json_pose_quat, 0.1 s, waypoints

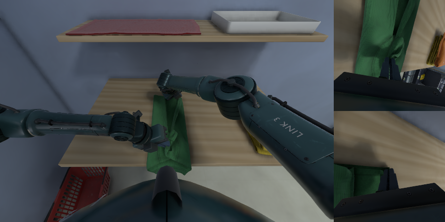R 690 -70 806, 53 -36 -76, 21 -82 54, 3. L 372 4 819, 23 -53 -81, -1 -84 55, 4. Base. Head 0 45. Camera 110 0 1260, 71 0 -71, 0 -100 0
{"right": {"position": [0.690, -0.070, 0.806], "rotation": [0.244, 0.922, 0.180, 0.242], "gripper": 0.003}, "left": {"position": [0.372, 0.004, 0.819], "rotation": [0.283, 0.952, 0.031, 0.114], "gripper": 0.004}, "base": [0.000, 0.000, 0.000], "head": [0.000, 0.786]}

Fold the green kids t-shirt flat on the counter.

{"right": {"position": [0.690, -0.070, 0.808], "rotation": [0.231, 0.925, 0.176, 0.244], "gripper": 0.011}, "left": {"rotation": [0.273, 0.955, 0.030, 0.114], "gripper": 0.009}, "head": [0.001, 0.781]}
